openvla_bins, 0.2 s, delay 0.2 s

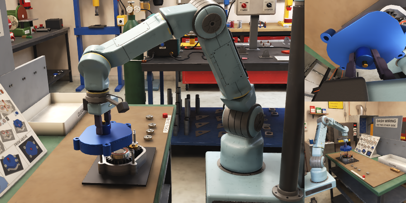R -149 81 1069, 2 96 29, 41 -28 87, 36. Base. Camera 563, -3 -95 -30

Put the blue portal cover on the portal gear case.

141 119 146 127 103 121 0 128 128 128
